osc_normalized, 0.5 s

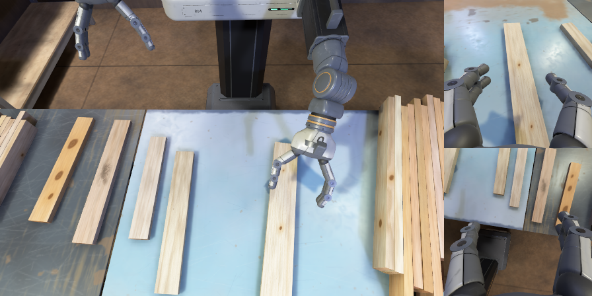R 513 -300 289, 41 6 -91, 20 -98 3, 126, tips 0 -75 146, 12 74 147, -12 74 147. L 777 117 99, 74 -26 -62, -32 -95 1, 95, tips 0 56 146, 12 -55 147, -12 -55 147. Camera 961 -24 637, -48 -6 -87, -4 100 -5

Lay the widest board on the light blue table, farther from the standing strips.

[0.000, 0.000, 0.000, 0.000, 0.000, 0.000, -1.00, 0.000, 0.000, 0.000, 0.000, 0.000, 0.000, 0.000, 0.000, 0.000, 0.225, -0.151, -0.283, 0.169, 0.074, 0.106, -0.50, 0.000, 0.000, 0.000, 0.000, 0.000, 0.000, 0.000, 0.000, 0.000]
